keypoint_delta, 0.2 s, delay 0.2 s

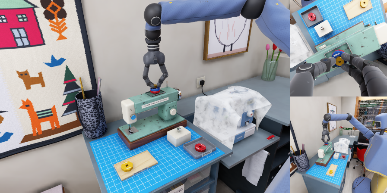R 32 323 905, 0 100 0, -100 0 1, 13, tips 0 -19 176, 15 16 177, -15 18 178. Camera 1447, -3 40 92, 100 7 0

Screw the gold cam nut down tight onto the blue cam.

R500502500480500486517500512t500506498i500496499m500493498
